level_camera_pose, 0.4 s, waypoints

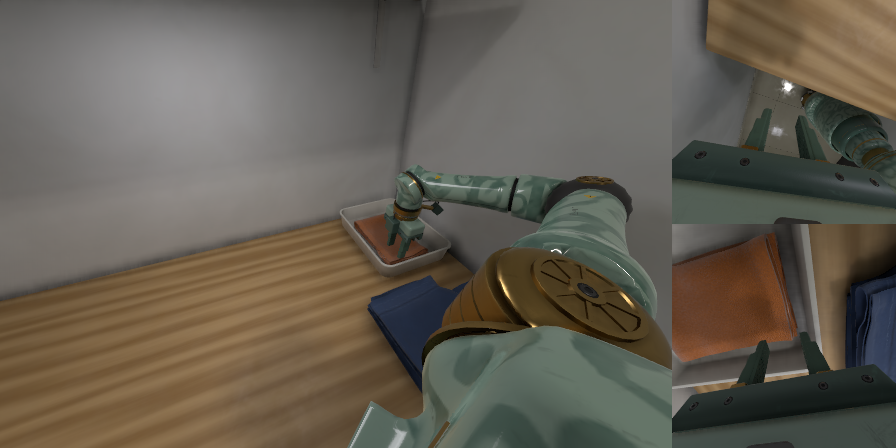R 174 463 533, -4 100 7, 38 8 -92, 44. L -464 380 -189, 0 100 1, 86 -1 51, 35. Base. Head -54 35. Camera 1319, 0 58 81, 100 0 0
R544616383496600507538508408044 L384595203500600501586499551035 B500500500 E500500

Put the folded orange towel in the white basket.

R547611385495599511538513408060
